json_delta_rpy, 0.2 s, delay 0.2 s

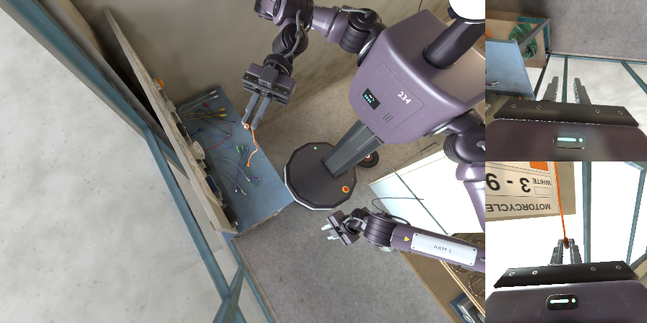R 555 -78 667, 83 54 -16, -54 84 0, 11. L 407 268 166, 30 0 -96, 0 100 0, 30. Base. Camera 677 137 1125, -12 -29 -95, -87 50 -4

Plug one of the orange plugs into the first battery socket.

{"right": {"position": {"x": 0.0, "y": 0.4, "z": 0.0}, "grip": 0.00}}
